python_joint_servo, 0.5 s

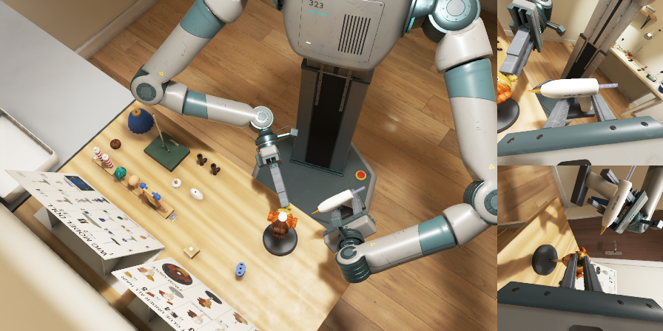R joints 35 40 -105 125 -47 -62 -167, 435 -26 157, 77 54 -34, 40 2 92, 15. L joints 61 32 -90 85 -59 97 -75, 390 136 196, -84 -21 -50, -49 67 56, 48. Torso joints 869. Base. Camera 978 92 1423, -44 -18 -88, -32 95 -3
right.servo_j([0.618, 0.694, -1.837, 2.185, -0.823, -1.076, -2.917])
right.gripper.move(0.015)
left.servo_j([1.065, 0.557, -1.573, 1.481, -1.023, 1.701, -1.308])
left.gripper.move(0.048)
torso.move(0.869)
base.move(0.000, 0.000, 0.000)

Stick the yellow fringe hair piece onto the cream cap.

right.servo_j([0.725, 0.686, -1.907, 2.225, -0.691, -1.106, -2.885])
right.gripper.move(0.010)
left.servo_j([1.066, 0.557, -1.573, 1.480, -1.022, 1.702, -1.308])
